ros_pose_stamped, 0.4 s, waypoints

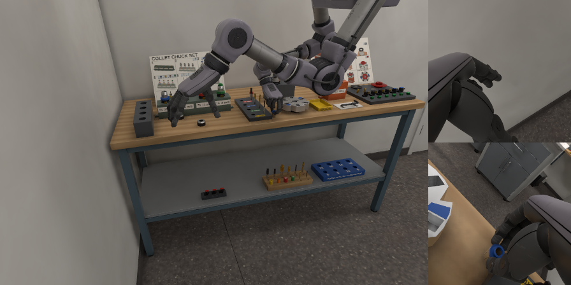R 137 -234 855, 0 0 -100, -28 96 0, 18, tips 15 29 124, 22 62 125, 5 62 125, -11 40 60, -27 38 55. L 569 255 1085, 0 0 -100, -100 0 0, 96, tips 15 12 123, 26 -105 124, 5 -106 125, -16 -106 122, -40 -102 103. Base. Camera 612 882 1357, -12 -86 -49, -98 17 -5
right_pose: {position: {x: 0.1372, y: -0.2341, z: 0.8547}, orientation: {x: 0.143, y: -0.990, z: 0.001, w: 0.002}}
right_gripper: {position: 0.0180}
right_thumb: {thumb_x: 0.0152, thumb_y: 0.0291, thumb_z: 0.1241}
right_index: {index_x: 0.0218, index_y: 0.0619, index_z: 0.1249}
right_middle: {middle_x: 0.0050, middle_y: 0.0623, middle_z: 0.1253}
right_ring: {ring_x: -0.0114, ring_y: 0.0401, ring_z: 0.0605}
right_little: {little_x: -0.0272, little_y: 0.0378, little_z: 0.0546}
left_pose: {position: {x: 0.5688, y: 0.2550, z: 1.0855}, orientation: {x: -0.707, y: 0.707, z: 0.000, w: 0.000}}
left_gripper: {position: 0.0960}
left_thumb: {thumb_x: 0.0150, thumb_y: 0.0120, thumb_z: 0.1231}
left_index: {index_x: 0.0259, index_y: -0.1054, index_z: 0.1244}
left_middle: {middle_x: 0.0050, middle_y: -0.1062, middle_z: 0.1253}
left_ring: {ring_x: -0.0161, ring_y: -0.1063, ring_z: 0.1217}
left_little: {little_x: -0.0397, little_y: -0.1020, little_z: 0.1032}
base: {forward: 0.0000, left: 0.0000, turn_left: 0.000}

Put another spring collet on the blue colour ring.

right_pose: {position: {x: 0.1419, y: -0.2362, z: 0.9089}, orientation: {x: 0.085, y: -0.996, z: 0.001, w: 0.002}}
right_gripper: {position: 0.0030}
right_thumb: {thumb_x: 0.0160, thumb_y: 0.0389, thumb_z: 0.1215}
right_index: {index_x: 0.0218, index_y: 0.0576, index_z: 0.1235}
right_middle: {middle_x: 0.0050, middle_y: 0.0569, middle_z: 0.1230}
right_ring: {ring_x: -0.0114, ring_y: 0.0411, ring_z: 0.0575}
right_little: {little_x: -0.0272, little_y: 0.0390, little_z: 0.0519}
left_pose: {position: {x: 0.5688, y: 0.2549, z: 1.0854}, orientation: {x: -0.707, y: 0.707, z: 0.000, w: 0.000}}
base: {forward: 0.0000, left: -0.0002, turn_left: 0.000}
